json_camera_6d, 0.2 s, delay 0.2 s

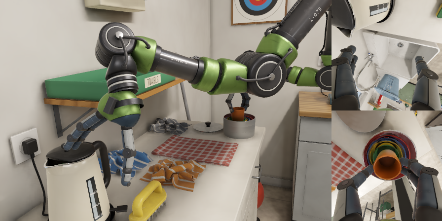R 348 -10 1303, 6 97 25, 88 -17 44, 54, tips 0 -36 145, 12 35 146, -12 36 147. L -137 100 545, -41 91 8, 83 40 -38, 126, tips 0 75 145, 12 -74 147, -12 -74 147. Base. Camera 482, -5 -96 -26
{"right": {"position": [0.348, -0.010, 1.303], "rotation": [-0.469, -0.196, 0.861, 0.881, -0.170, 0.441], "gripper": 0.054, "thumb": [0.000, -0.036, 0.145], "index": [0.012, 0.035, 0.146], "middle": [-0.012, 0.036, 0.147]}, "left": {"position": [-0.137, 0.100, 0.545], "rotation": [0.380, 0.086, 0.921, 0.831, 0.405, -0.381], "gripper": 0.126, "thumb": [0.000, 0.075, 0.145], "index": [0.012, -0.074, 0.147], "middle": [-0.012, -0.074, 0.147]}, "base": [0.000, 0.000, 0.000]}

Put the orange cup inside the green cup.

{"right": {"position": [0.350, 0.021, 1.311], "rotation": [-0.469, -0.201, 0.860, 0.882, -0.160, 0.443], "gripper": 0.040, "thumb": [0.000, -0.023, 0.142], "index": [0.012, 0.024, 0.145], "middle": [-0.012, 0.025, 0.145]}, "left": {"position": [-0.137, 0.100, 0.545], "rotation": [0.380, 0.087, 0.921, 0.831, 0.406, -0.381], "gripper": 0.126, "thumb": [0.000, 0.075, 0.145], "index": [0.012, -0.074, 0.147], "middle": [-0.012, -0.074, 0.147]}, "base": [0.000, 0.000, 0.000]}
